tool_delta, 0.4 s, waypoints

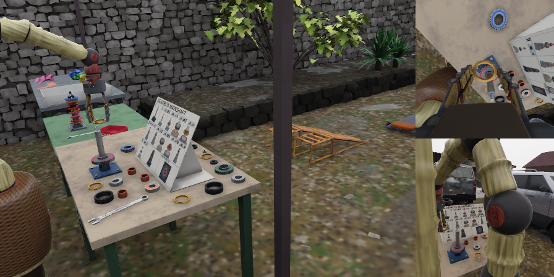R -546 437 1555, -1 99 -10, 100 0 -4, 63. Base. Camera 670, -3 35 94, 100 7 0

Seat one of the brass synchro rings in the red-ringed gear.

R418516474500500500491 B500500500
